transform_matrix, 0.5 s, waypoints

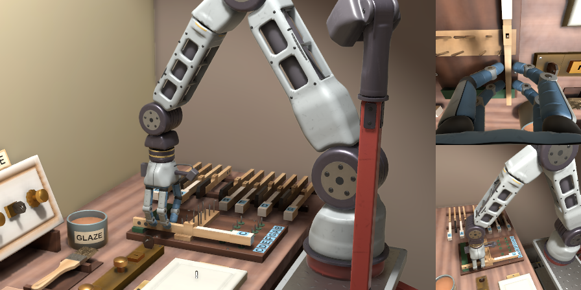R 743 -49 57, -1 0 -100, -1 100 0, 14, tips 18 -15 146, 18 15 146, -18 14 146, -18 -15 146. Camera 11 1376 708, 37 -89 -28, -92 -39 1
matrix: -1.000 -0.013 -0.008 0.743 -0.013 1.000 0.003 -0.049 0.008 0.003 -1.000 0.057; gripper: 0.014; thumb: 0.018 -0.015 0.146; index: 0.018 0.015 0.146; middle: -0.018 0.014 0.146; ring: -0.018 -0.015 0.146

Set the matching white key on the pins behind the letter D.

matrix: -0.979 0.205 -0.005 0.719 0.205 0.979 0.004 -0.110 0.006 0.003 -1.000 0.095; gripper: 0.013; thumb: 0.018 -0.014 0.147; index: 0.018 0.015 0.147; middle: -0.018 0.014 0.147; ring: -0.018 -0.014 0.147
